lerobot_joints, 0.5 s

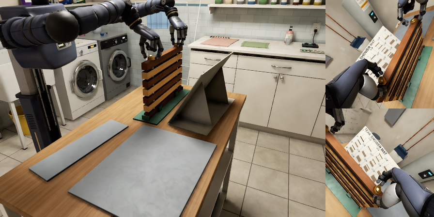R joints 99 28 -86 103 64 -87 75, 565 -58 296, -1 -1 -100, 100 -1 -1, 35, tips 15 21 124, 24 72 125, 6 71 125, -10 40 66, -21 39 59. L joints 93 44 -79 76 99 -68 -17, 645 212 295, 0 1 -100, -67 74 1, 35, tips 15 -22 124, 24 -71 125, 7 -72 126, -10 -41 66, -21 -39 59. Torso joints 756. Base. Camera 788 -1030 550, -16 87 -46, 99 17 -1
{"right_j1.pos": 98.9, "right_j2.pos": 28.3, "right_j3.pos": -85.9, "right_j4.pos": 103.0, "right_j5.pos": 63.9, "right_j6.pos": -87.2, "right_j7.pos": 74.8, "right_grip.pos": 36, "right_thumb_x.pos": 15.1, "right_thumb_y.pos": 21.5, "right_thumb_z.pos": 124.1, "right_index_x.pos": 24.0, "right_index_y.pos": 71.6, "right_index_z.pos": 125.2, "right_middle_x.pos": 6.3, "right_middle_y.pos": 71.5, "right_middle_z.pos": 125.3, "right_ring_x.pos": -10.2, "right_ring_y.pos": 40.0, "right_ring_z.pos": 65.7, "right_little_x.pos": -21.4, "right_little_y.pos": 39.0, "right_little_z.pos": 59.2, "left_j1.pos": 92.7, "left_j2.pos": 44.1, "left_j3.pos": -79.0, "left_j4.pos": 76.1, "left_j5.pos": 98.5, "left_j6.pos": -67.9, "left_j7.pos": -16.6, "left_grip.pos": 37, "left_thumb_x.pos": 15.2, "left_thumb_y.pos": -21.7, "left_thumb_z.pos": 124.1, "left_index_x.pos": 23.8, "left_index_y.pos": -71.5, "left_index_z.pos": 125.0, "left_middle_x.pos": 6.5, "left_middle_y.pos": -72.3, "left_middle_z.pos": 125.6, "left_ring_x.pos": -9.9, "left_ring_y.pos": -40.6, "left_ring_z.pos": 66.0, "left_little_x.pos": -21.5, "left_little_y.pos": -39.2, "left_little_z.pos": 59.2, "t1.pos": 756.3, "forward.pos": 0.0, "left.pos": 0.0, "turn_left.pos": 0.0}

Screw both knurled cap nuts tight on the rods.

{"right_j1.pos": 92.8, "right_j2.pos": 36.1, "right_j3.pos": -79.2, "right_j4.pos": 96.2, "right_j5.pos": 87.8, "right_j6.pos": -65.8, "right_j7.pos": 9.4, "right_grip.pos": 37, "right_thumb_x.pos": 14.7, "right_thumb_y.pos": 20.7, "right_thumb_z.pos": 124.1, "right_index_x.pos": 24.0, "right_index_y.pos": 71.6, "right_index_z.pos": 125.2, "right_middle_x.pos": 6.3, "right_middle_y.pos": 72.2, "right_middle_z.pos": 125.2, "right_ring_x.pos": -10.2, "right_ring_y.pos": 39.7, "right_ring_z.pos": 66.1, "right_little_x.pos": -21.0, "right_little_y.pos": 39.1, "right_little_z.pos": 59.1, "left_j1.pos": 97.0, "left_j2.pos": 42.5, "left_j3.pos": -85.3, "left_j4.pos": 90.7, "left_j5.pos": 65.7, "left_j6.pos": -77.3, "left_j7.pos": 54.2, "left_grip.pos": 37, "left_thumb_x.pos": 15.3, "left_thumb_y.pos": -22.4, "left_thumb_z.pos": 124.1, "left_index_x.pos": 23.8, "left_index_y.pos": -70.8, "left_index_z.pos": 124.9, "left_middle_x.pos": 6.5, "left_middle_y.pos": -72.4, "left_middle_z.pos": 125.6, "left_ring_x.pos": -9.9, "left_ring_y.pos": -40.6, "left_ring_z.pos": 66.4, "left_little_x.pos": -21.3, "left_little_y.pos": -39.2, "left_little_z.pos": 59.2, "t1.pos": 756.0, "forward.pos": 0.0, "left.pos": 0.0, "turn_left.pos": 0.0}
